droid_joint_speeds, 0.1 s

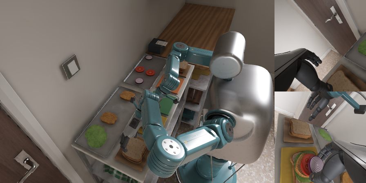R joints 110 -4 -87 100 -117 76 -112, 425 167 82, 0 0 -100, 76 65 0, 51, tips 15 12 124, 21 78 125, 4 78 125. L joints 148 57 -127 129 81 -115 140, 434 384 126, 3 16 -99, -15 -98 -17, 69, tips 15 -5 125, 21 -89 125, 4 -89 125. Torso joints 195. Base. Camera 199 718 864, 34 -62 -71, -90 -44 -4

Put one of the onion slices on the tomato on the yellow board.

[-0.09, -0.07, -0.11, -0.04, -0.12, -0.06, 0.06, 0.62, 0.000, 0.000, 0.000, 0.000, 0.000, 0.000, 0.000, 0.000, 0.000, 0.00, 0.00, 0.00, 0.00, 0.00, 0.00, 0.00, 0.28, 0.000, 0.000, 0.000, 0.000, 0.000, 0.000, 0.000, 0.000, 0.000, 0.000, 0.000, 0.000, 0.00]
